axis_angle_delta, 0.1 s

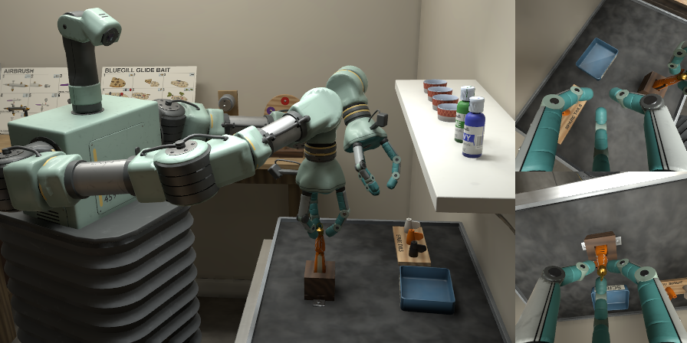R 521 107 143, 0 0 -100, 26 96 0, 20, tips 0 -18 146, 16 9 147, -16 9 146. L 578 277 184, 49 -37 -79, -20 -93 31, 28, tips 0 22 147, 19 -11 147, -19 -11 147. Base. Camera 995 -869 667, -50 79 -35, 85 52 -3

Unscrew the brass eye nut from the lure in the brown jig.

right position: 0.0 0.0 0.0; rotation: 0.00 0.00 -1.00 27.0; gripper: 1.3; thumb: 0.0 0.4 0.0; index: -0.5 -0.2 0.0; middle: 0.4 -0.2 0.0
left position: 0.0 0.0 0.0; gripper: 2.9; thumb: 0.0 0.0 0.0; index: 0.1 0.0 0.0; middle: 0.0 0.0 0.0
base: 0.0 0.0 0.0
